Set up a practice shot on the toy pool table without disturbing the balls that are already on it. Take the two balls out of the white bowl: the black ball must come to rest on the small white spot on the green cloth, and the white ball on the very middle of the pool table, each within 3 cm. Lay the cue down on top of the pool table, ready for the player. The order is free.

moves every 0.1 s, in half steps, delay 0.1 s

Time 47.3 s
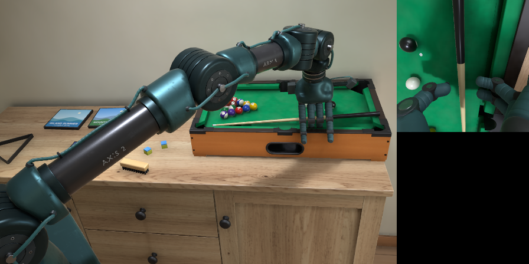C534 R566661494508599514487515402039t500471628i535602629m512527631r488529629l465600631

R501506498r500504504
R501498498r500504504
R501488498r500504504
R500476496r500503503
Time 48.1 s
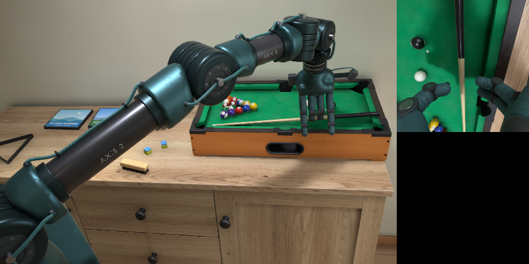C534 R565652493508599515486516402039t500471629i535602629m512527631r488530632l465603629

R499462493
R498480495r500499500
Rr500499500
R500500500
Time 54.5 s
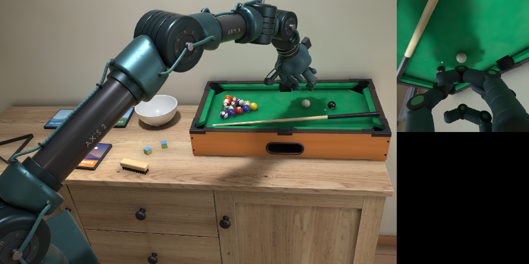C534 R562643517535588532443493582030t500475644i535479607m512523646r488522646l465479607

R501502498
R499514497
R499530497
R503552504499500502500
R509564509
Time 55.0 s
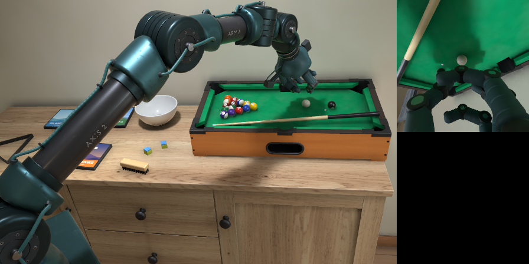C534 R562646516535588532443493582030t500475644i535479606m512523646r488522646l465479607

R514562513
R514546513
R512534512
R509524509
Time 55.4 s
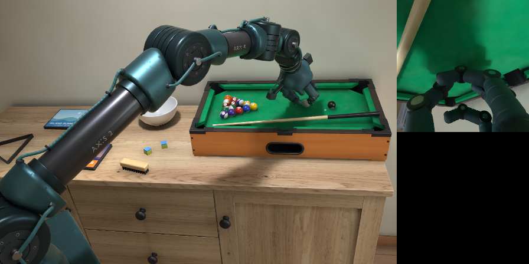C534 R564657518534588532443493582030t500475644i535479606m512523646r488522646l465479607

R506514505
hold
hold
hold
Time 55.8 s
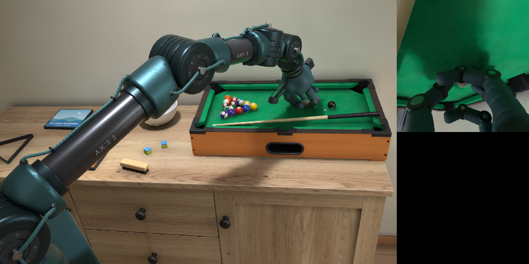C534 R566661519534588532443493582030t500475644i535479606m512523646r488522646l465479607

Rt500502502m500498501r500498501
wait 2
Rt500504501m500497500r500497500
Rt500505500m500497500r500496500
Rt500505500m500496500
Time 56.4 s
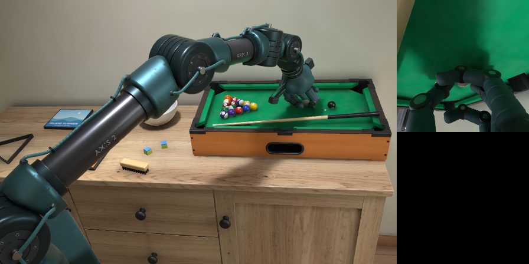C534 R566660519535588532443493582026t500477646i535479606m512521647r488520647l465479607

Rt500506499m500496499r500496499
Rt500506499m500496499r500496499
Rt500506499m500495499r500496499
Rt500506499r500496500
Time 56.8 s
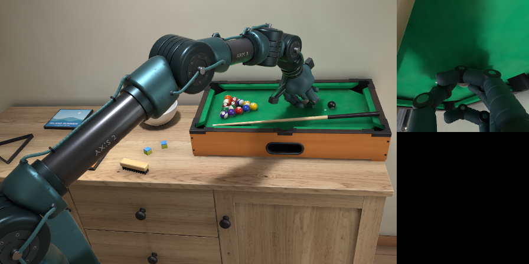C534 R566660519535588532443493582018t500481646i535479606m512518647r488516647l465479607

Rt500507499
Rt500507498r500496499
Rt500509497
R498494499
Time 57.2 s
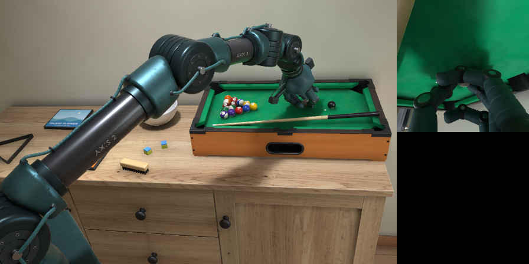C534 R566660519535588532443493582017t500482646i535479606m512519648r488515647l465479607

R496482500
R487476499496500503500
R475484497492496507500
R460494497485492513500
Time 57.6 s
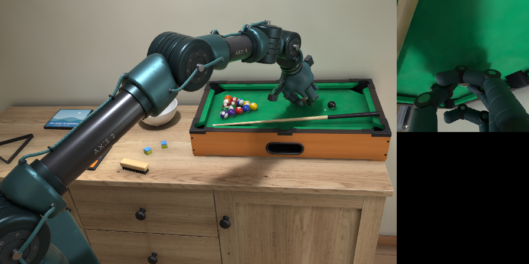C534 R565658519534589531444493582016t500483646i535479606m512519648r488515647l465479607

R441498494481490518500
R438500495480490519500
R453500496483492517500
R473506496489494510500
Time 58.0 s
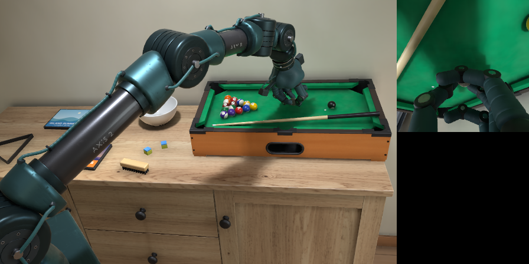C534 R555657518523595523439496579016t500483646i535479606m512519648r488515647l465479607

R483510499
R489516499
R496518500
R498516499
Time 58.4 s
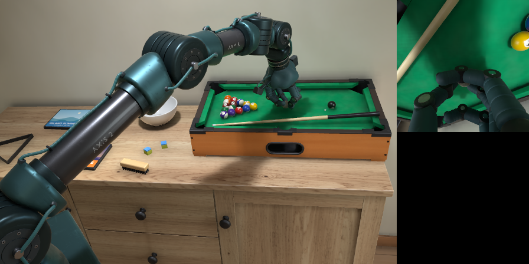C534 R550659518519596519437497578016t500483646i535479606m512519648r488515647l465479607

hold
R500504500
hold
hold
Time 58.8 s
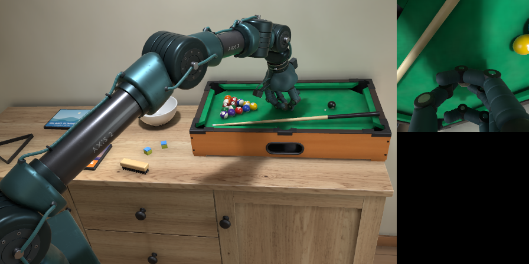C534 R550660518519596519437497578016t500483646i535479606m512519648r488515647l465479607

Rt500497499m500503500r500502500
Rm500502500
Rm500502499r500502499
Rt500497499m500502499r500502499
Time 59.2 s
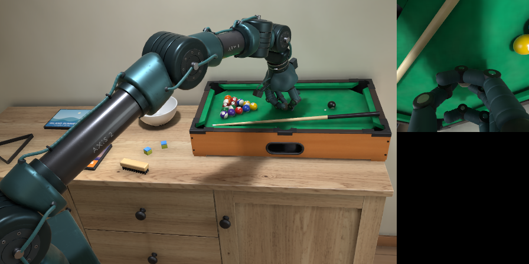C534 R550661518519596519437497578019t500482645i535479606m512521648r488517647l465479607

Rt500497499m500503500r500502500
Rt500495500m500504501r500504501
Rt500494501m500502501r500504501
Rt500494501m500500501
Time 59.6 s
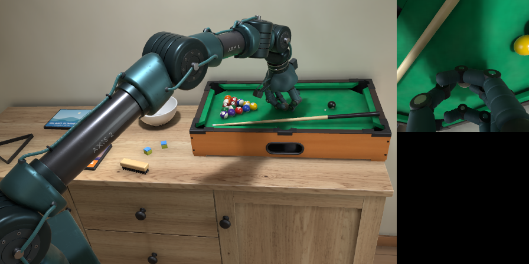C534 R550661518518597519437497578024t500479644i535479606m512522647r488519647l465479607

Rt500494501m500499501r500503500
Rt500494500m500498501
hold
hold
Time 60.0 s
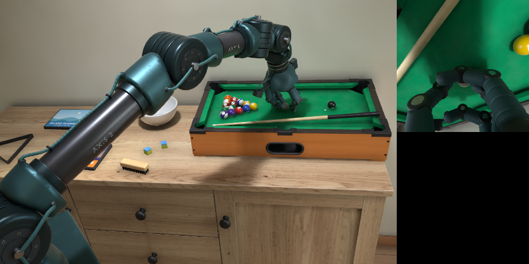C534 R550661518518597519437497578031t500473645i535479606m512522648r488523647l465479607

Rm500499500
Rm500501500
Rm500501499
R501500498m500502499
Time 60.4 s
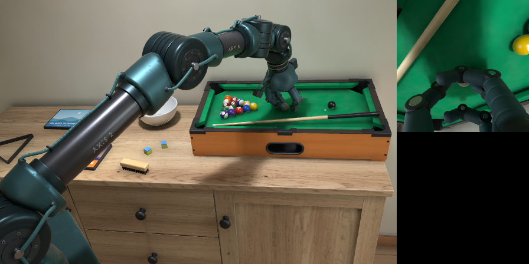C534 R550661518518597519437497578034t500470645i535479606m512522648r488523647l465479607

R499492497
R495478496m500502500
R494464495t500501500m500501500r500501500
R491452491t500502500
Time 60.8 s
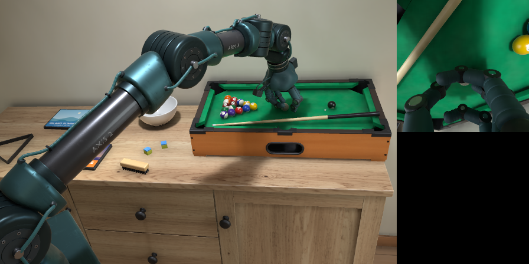C534 R550659517518597519437497578035t500470645i535479606m512524647r488523647l465479607

R485436484t500503499
R477418474m500500499r500501499
R469412463
R463416456
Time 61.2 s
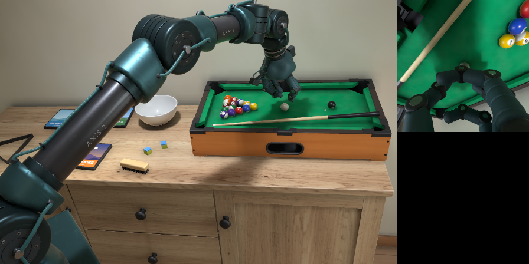C534 R547647514519596519437497578034t500472645i535479606m512524647r488524647l465479607

R461424455t500501500m500501500
R467432458
R474446466499500502500
R483464479
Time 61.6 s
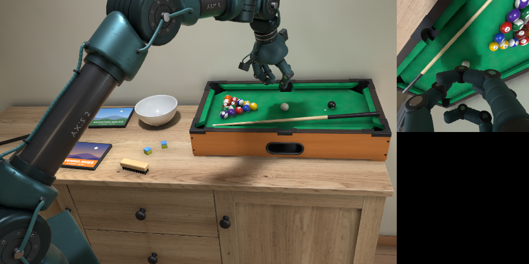C534 R540632506519596519437497578034t500473644i535479606m512524647r488525646l465479607

R490482489
hold
hold
hold
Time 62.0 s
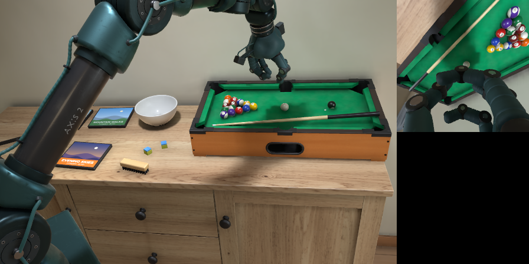C534 R537627503518597519437497578033t500473644i535479606m512524647r488525646l465479607

hold
hold
hold
hold
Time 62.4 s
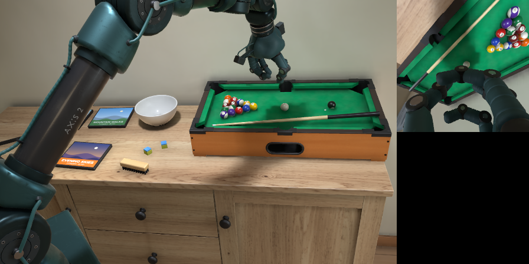C534 R537627503518597519437497578033t500473644i535479606m512524647r488525646l465479607

hold
hold
hold
hold
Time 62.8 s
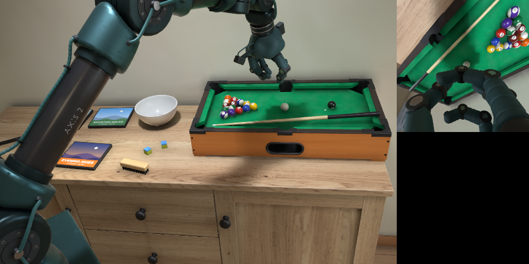C534 R537627503518597519437497578033t500473644i535479606m512524647r488525646l465479607

done
